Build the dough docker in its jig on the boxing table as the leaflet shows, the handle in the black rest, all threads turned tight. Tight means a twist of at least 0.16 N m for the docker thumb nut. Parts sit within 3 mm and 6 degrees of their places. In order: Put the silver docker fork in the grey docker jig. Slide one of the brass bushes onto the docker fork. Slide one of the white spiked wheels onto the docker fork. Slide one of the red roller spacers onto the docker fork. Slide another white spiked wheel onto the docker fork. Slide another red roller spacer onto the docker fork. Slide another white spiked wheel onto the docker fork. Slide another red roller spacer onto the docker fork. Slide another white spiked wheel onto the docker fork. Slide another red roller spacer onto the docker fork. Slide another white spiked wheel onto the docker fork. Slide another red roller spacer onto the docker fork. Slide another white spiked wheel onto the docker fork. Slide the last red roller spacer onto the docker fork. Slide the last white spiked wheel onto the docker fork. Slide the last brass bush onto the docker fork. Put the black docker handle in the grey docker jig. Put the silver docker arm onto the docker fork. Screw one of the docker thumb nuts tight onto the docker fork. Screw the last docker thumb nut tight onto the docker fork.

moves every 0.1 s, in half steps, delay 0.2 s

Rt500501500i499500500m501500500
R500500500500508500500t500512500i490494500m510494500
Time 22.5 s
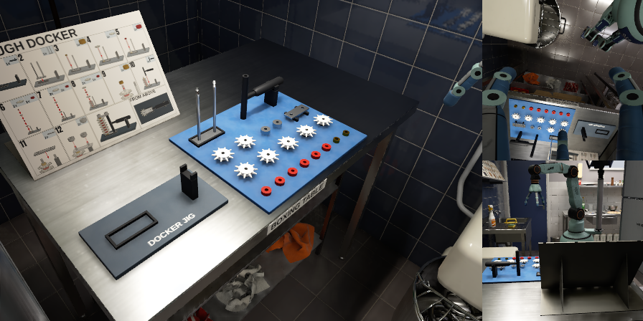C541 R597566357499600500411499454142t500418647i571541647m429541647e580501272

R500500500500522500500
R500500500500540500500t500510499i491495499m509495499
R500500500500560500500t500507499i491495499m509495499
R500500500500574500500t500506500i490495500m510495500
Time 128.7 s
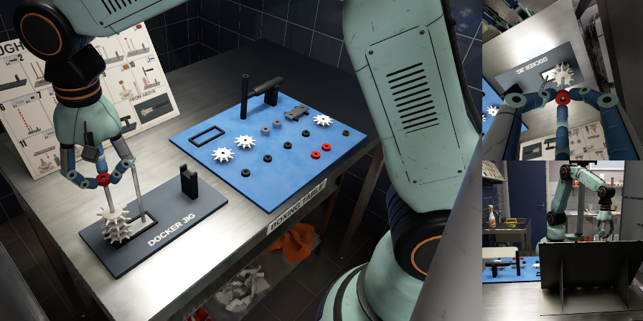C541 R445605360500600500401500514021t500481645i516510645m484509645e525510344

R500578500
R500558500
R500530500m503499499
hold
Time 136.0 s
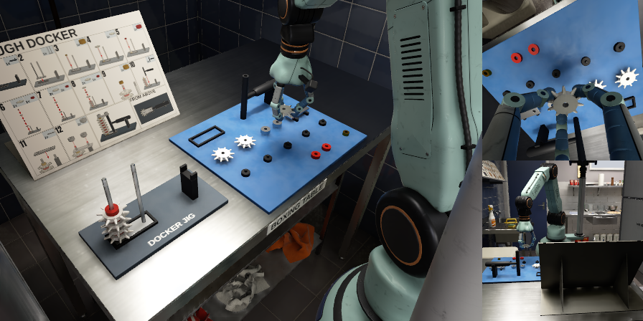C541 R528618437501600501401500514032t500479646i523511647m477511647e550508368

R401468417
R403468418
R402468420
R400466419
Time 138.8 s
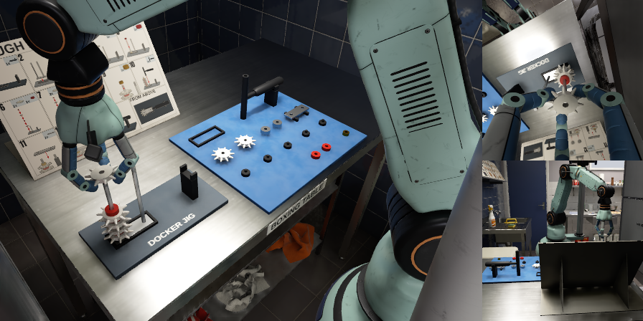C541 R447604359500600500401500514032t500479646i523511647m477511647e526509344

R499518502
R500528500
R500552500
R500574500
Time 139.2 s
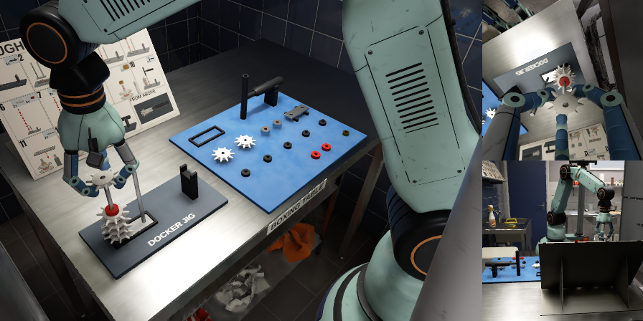C541 R446608360500600500401500514032t500479646i523511647m477511647e525510344

R500568500
R500550500
R500526500
R500508500
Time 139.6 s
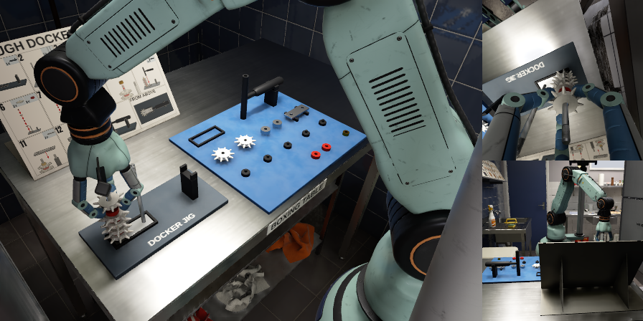C541 R446621360501600500401501514032t500479646i523511647m477511647e520513346

hold
hold
hold
Rt500497500i497500499m503500499
Rt500489501i504504500m496504500
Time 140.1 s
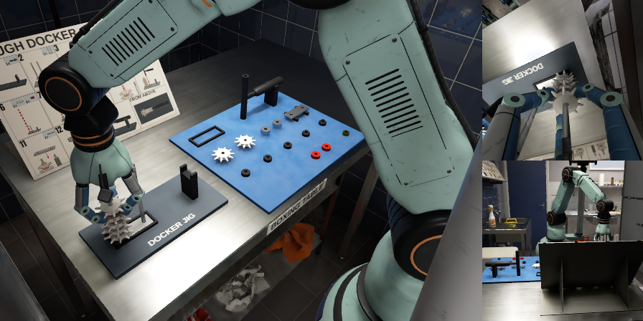C541 R446624359500600500401500514032t500479646i523511647m477511647e519514346

Rt500485501i508507500m492507500
Rt500488501i509507500m491507500
hold
Ri503502500m497502500
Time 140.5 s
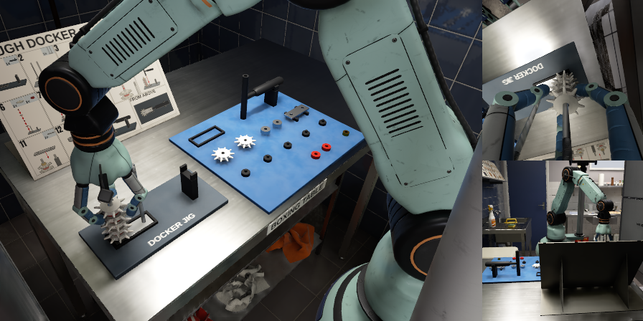C541 R446624359500600500401500514049t500467647i528516647m472516647e519514346

hold
R500496500
R500478500
R500452500
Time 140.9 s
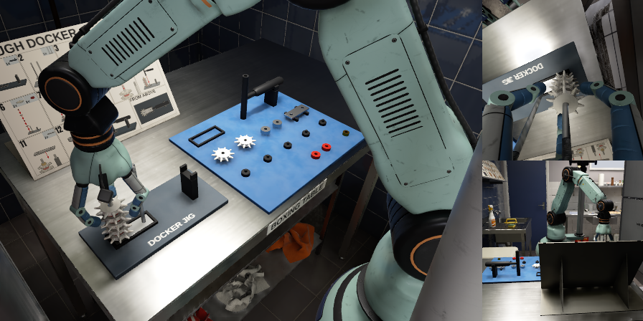C541 R446623359500600500401500514058t500464647i532519647m468519647e519514346

R500414500
R507388504
R534398522
R567430543
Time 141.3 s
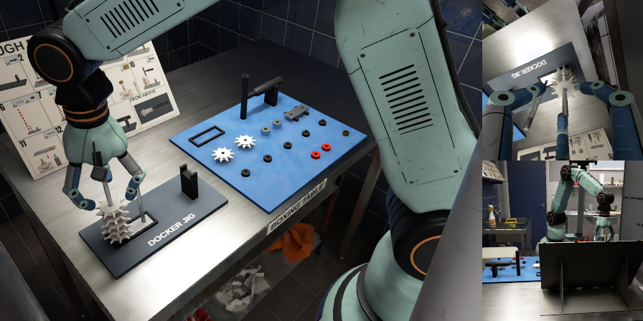C541 R446609360500600500401500514058t500463647i532519647m468519647e523511345

R595466563
R610492573
R617510577
R616518575
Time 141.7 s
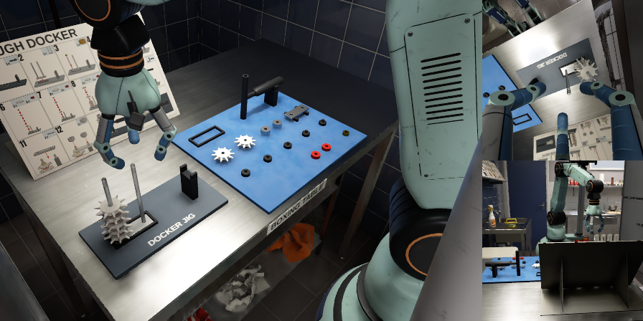C541 R462597370500600500401500514058t500463647i532519647m468519647e538504344

R614528573
R613536575
R613542575
R612542574
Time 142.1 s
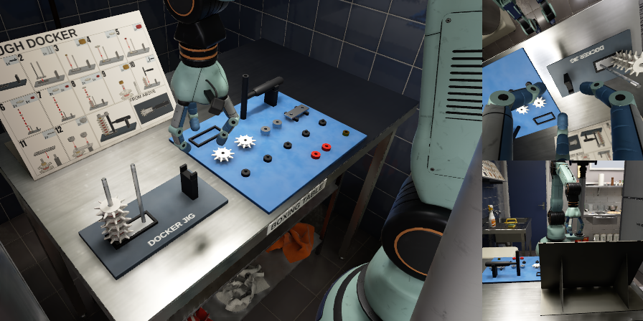C541 R487601387499600499401499514058t500463647i532519647m468519647e551500342

R612544574
R612544574
R612544574
R612544574
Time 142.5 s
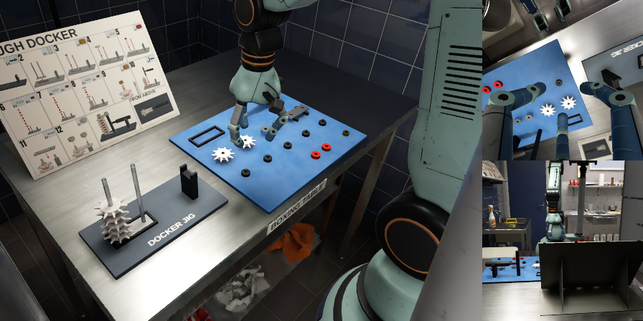C541 R511610403499600499401499514058t500463647i532519647m468519647e555500343

R613546575
R612546574
R605550570
R595556563
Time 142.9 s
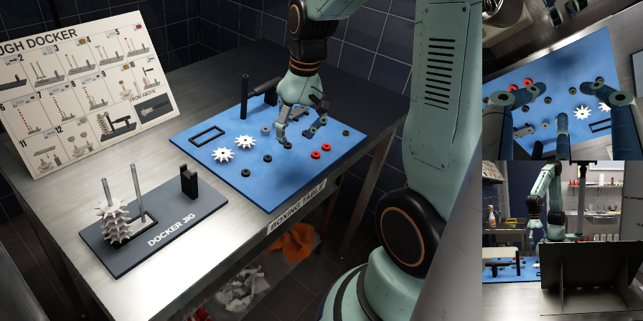C541 R535619419499600499401499514058t500463647i532519647m468519647e554502352

R561554542
R526546519
R507530504
R503516502
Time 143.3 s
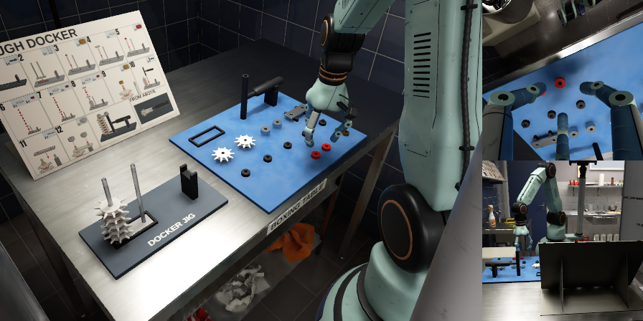C541 R552630430499600499401499514058t500463647i532519647m468519647e556506367

hold
R502502501
hold
hold
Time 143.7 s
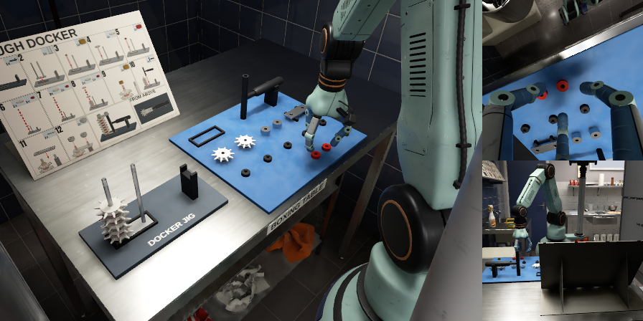C541 R552634430500600500401500514058t500463647i532519647m468519647e556508370

R500512500t500512500i489494500m510494500
R501524498t500504499i496497499m504498499
R499534497t500504500i497498500m503498500
R499538497t500505500i495497500m504497500
R501536498t500505500i496498500m504498500
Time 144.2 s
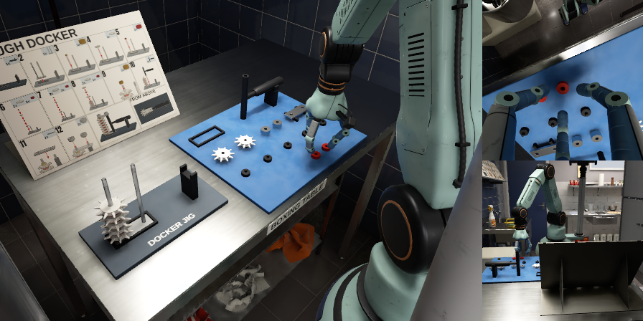C541 R553636430500600500401500514045t500470647i527515647m473516647e556509371

R500526500t500504500i495498500m504498500
R500514500t500503499i497498499m503498499
Rt500505498i494497498m506497498
hold
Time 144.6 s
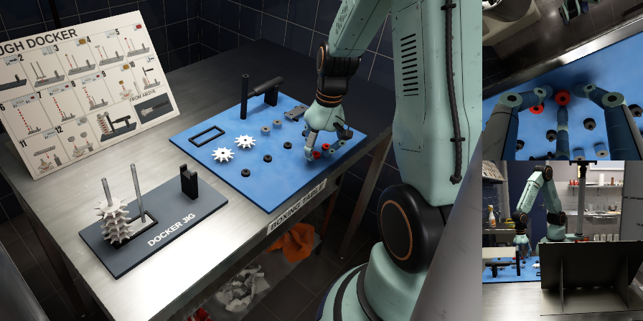C541 R553643430500600500401500514037t500474647i523513646m476514646e555512376

Rt500503499
Rt500502502i498499502m502499502
Rt500508502i493496502m507496502
Rt500508501i492495501m508495501
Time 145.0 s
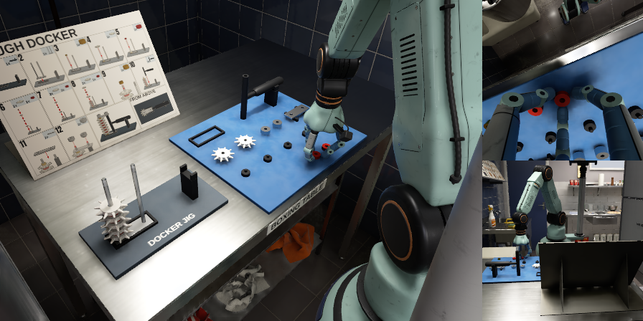C541 R553644430500600500401500514027t500479645i519511645m482511645e555512377

Rt500503499i496497499m503498499
Rt500504497i494496496m505497496
hold
Rm504497498
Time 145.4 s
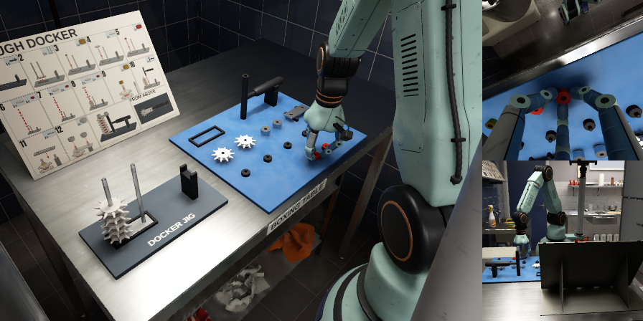C541 R552643430500600500401500514020t500482648i517510648m485509647e555511376

hold
R499500502
R499488502
R497468501
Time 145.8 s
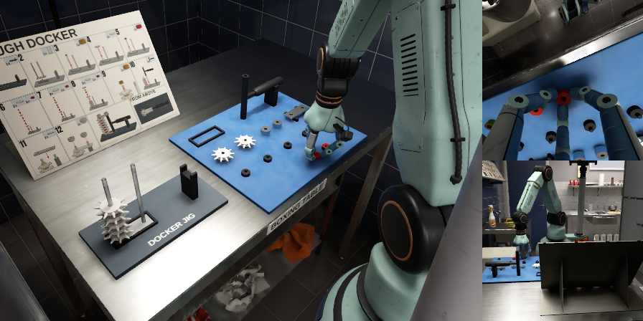C541 R553643430500600500401500514020t500483646i517510646m485509646e555512376

R483438489
R461418475
R431428456
R406446442
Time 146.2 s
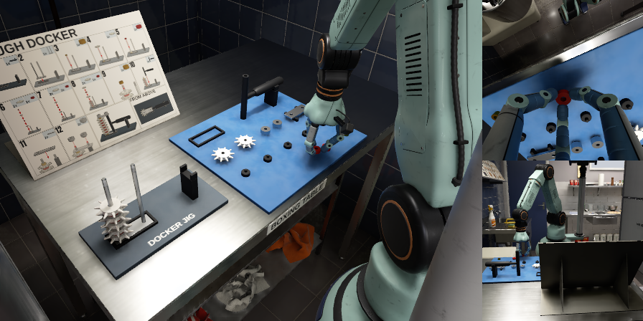C541 R551636429500600500401500514020t500483646i516510646m485509646e555508371

R395454437
R395456435i494497498m505498497
R395456435
R395456435
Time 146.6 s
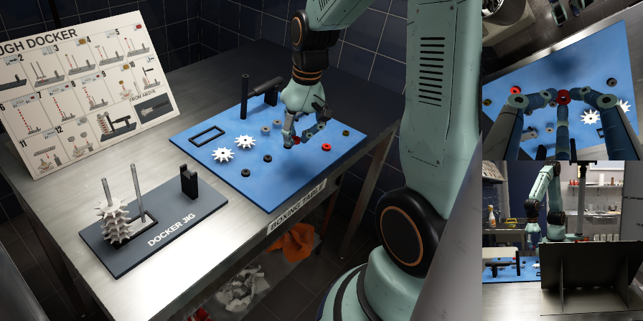C541 R533623418501600501401501514020t500483646i516510646m485509646e553503355

R393456436
R393456436
R392456435
R392456435
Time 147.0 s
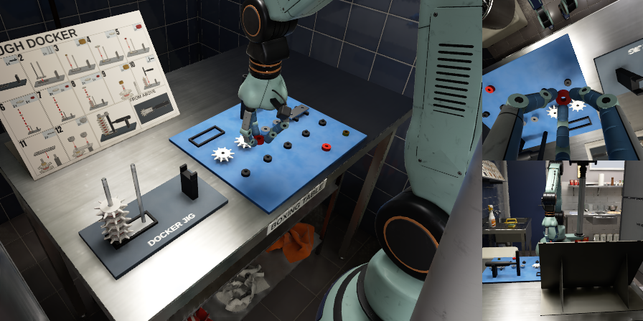C541 R510613404501600501401501514020t500483646i516510646m485509646e553501346

R392458435
R395464435
R396470436
R397478439
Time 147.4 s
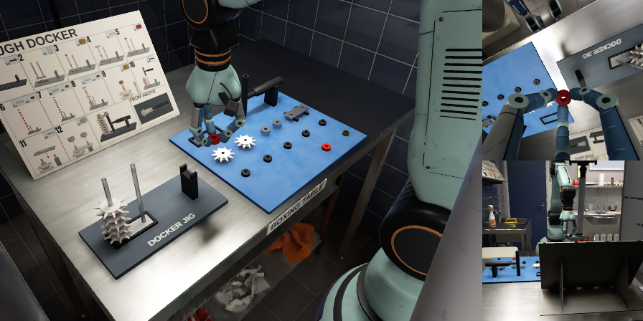C541 R487603389501600501401501514020t500483646i516510646m485509646e550501344

R400486441
R404492443
R405498444
R412500448
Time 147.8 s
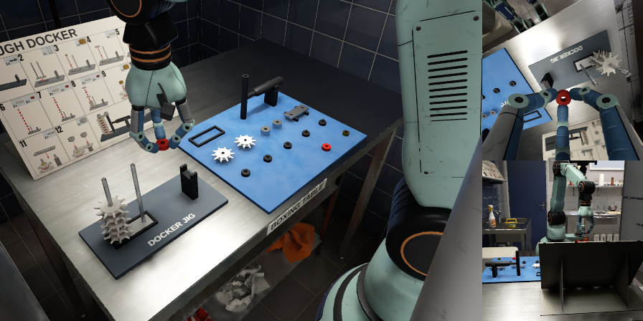C541 R465598376501600501401501514020t500483646i516510646m485509646e540504345

R435502461
R457502475
R477500488
R490500494
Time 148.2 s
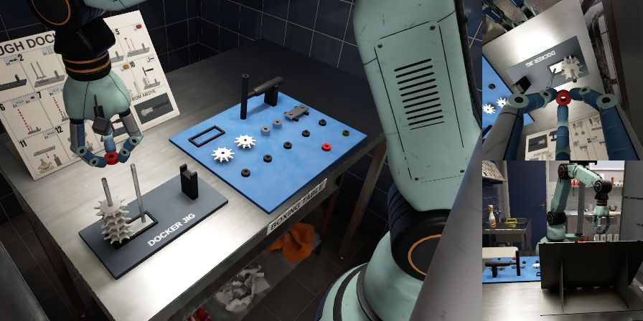C541 R447597365501600500401501514020t500483646i516510646m485509646e528509345

hold
R498500499
hold
hold
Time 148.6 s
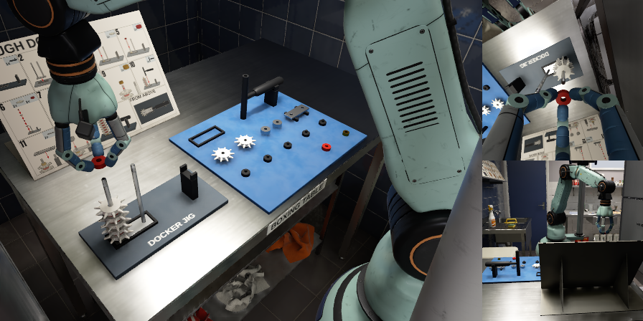C541 R444597363500600500401500514020t500483646i516510646m485509646e526510345

R503508495
R506514487
R505514484
R507512485
R505512492
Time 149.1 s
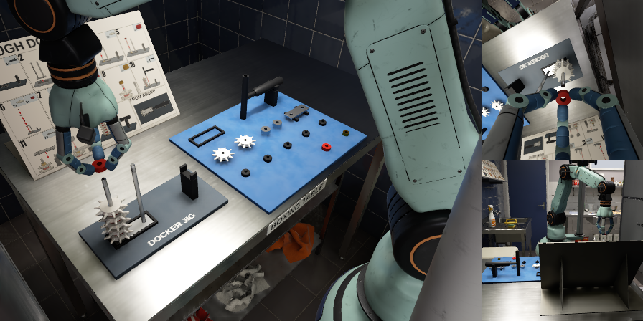C541 R445599362500600500401500514020t500483646i516510646m485509646e526509344

R501512498
R499512502
R498514503
R499518502
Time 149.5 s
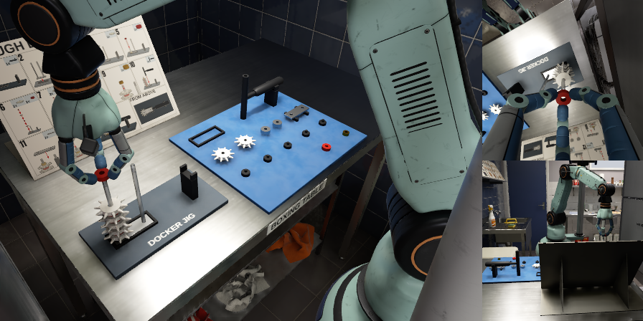C541 R446602360500600500401500514020t500483646i516510646m485509646e526509344

R500524500
R500546500
R500566500
R500560500
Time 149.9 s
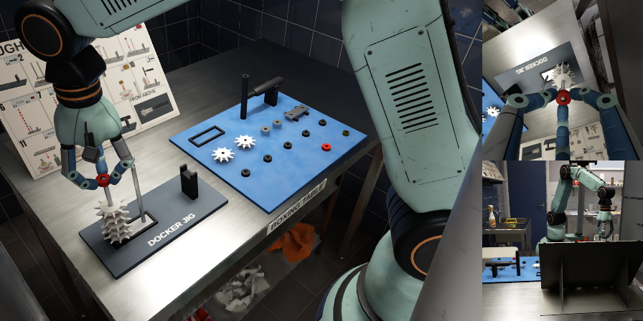C541 R445606360500600500401500514020t500483646i516510646m485509646e525510344

R500544500
R500522500
hold
hold
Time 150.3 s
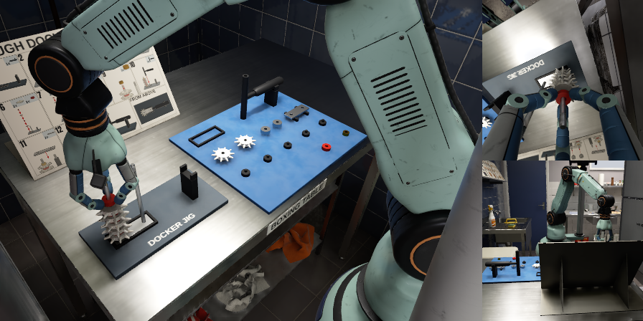C541 R445618360501600500401501514020t500483646i516510646m485509646e520513345

R500500500
Rt500502499i495497498m504499499
R500498500t500501500i498499500m501500500
R500494500t500499500i501501500m499500500
R500476500t500497500i503502500m497501500
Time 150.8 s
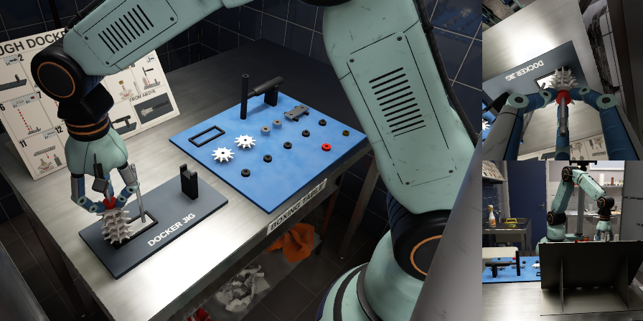C541 R445619360500600500401500514020t500483646i516510646m485509646e520513346

R500452500t500495500i504502500m496502500
R502416501t500483500i514507500m485509500
R508394510i512506500m487508501
R536418544
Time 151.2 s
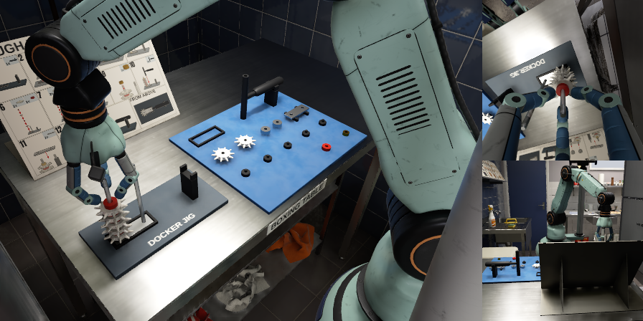C541 R445611360500600500401500514029t500478647i520513647m481511646e522512345

R565462584m496502500
R580492606
R585508609
R584524606
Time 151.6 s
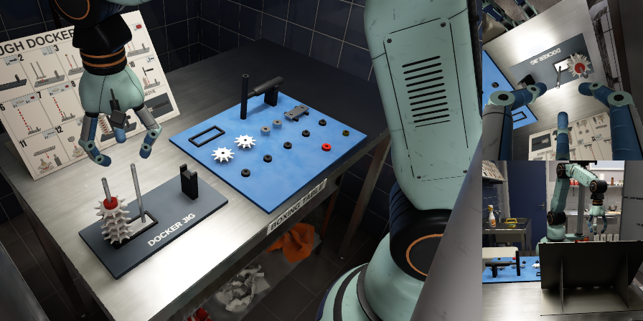C541 R455597372500600499401500514055t500464647i531518647m470518647e532507346

R581540604
R576556601
R573568597
R573572594
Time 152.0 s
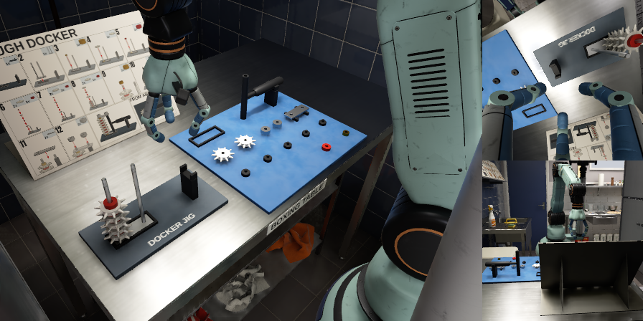C541 R472603395500600499401500514055t500464647i531518647m469518646e539505350

R571574593
R566578585
R558582576
R535570549
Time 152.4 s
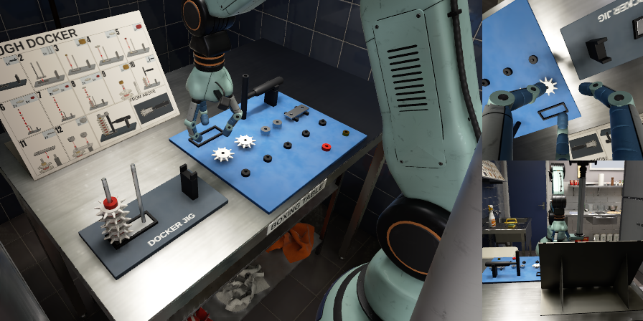C541 R488618416500600499401500514055t500464647i531518647m469518646e538508360

R513550520
R504528505
R502516501
hold
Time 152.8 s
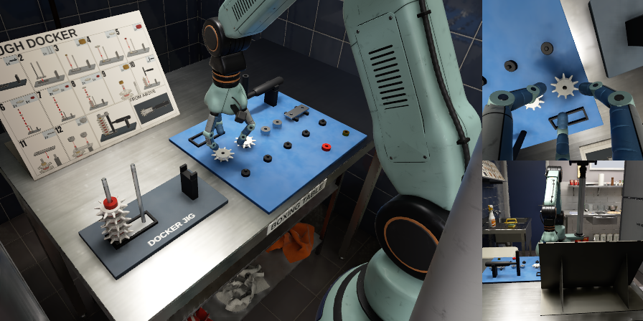C541 R494631424500600499401500514055t500464647i531518647m469518646e535514370

hold
hold
R501512498
R501524498
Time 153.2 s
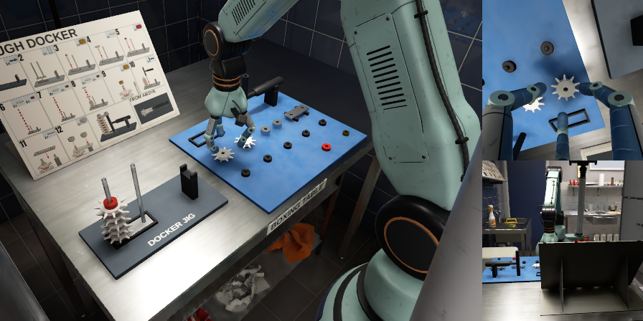C541 R494633425500600500401500514055t500464647i531518647m469518646e535514370

R500534500
R500540500
R500536500
R500526500
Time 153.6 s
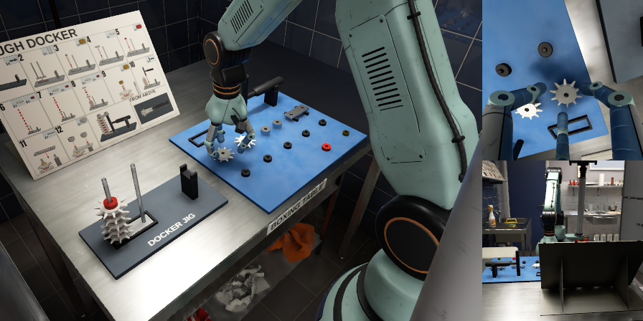C541 R495638424500600500401500514055t500464647i531518647m469518646e533516372

R500514500
hold
hold
hold
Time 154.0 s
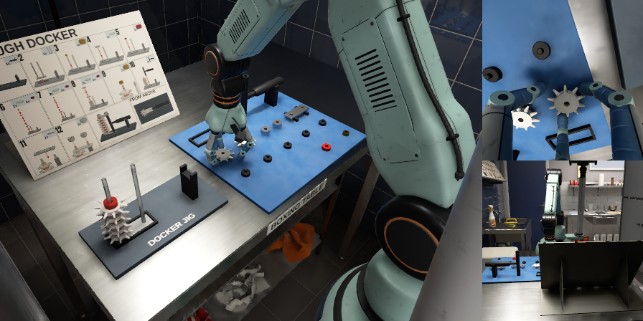C541 R495643424500600500401500514055t500464647i531518647m469518646e531518375

Rt500512500i489494500m510494500
hold
Rt500512500i489493500m510494500
Rt500501500i498498499m503499500
Rt500501499i495497497m505498498
